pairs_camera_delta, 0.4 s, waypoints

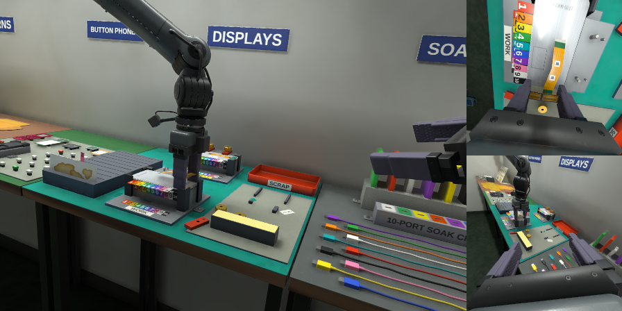R 233 -11 400, -48 -1 88, 80 -42 43, 94. L -112 59 708, -11 96 25, 37 -19 91, 52. Base. Camera 316, 10 -96 -25

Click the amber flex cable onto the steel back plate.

R: position x=+0 y=+0 z=+0 | L: position x=+1 y=-5 z=-1 rotation rx=-0.1 ry=+0.1 rz=+0.1 grip=+1 | base forward=+0 left=+0 turn_left=+0.0
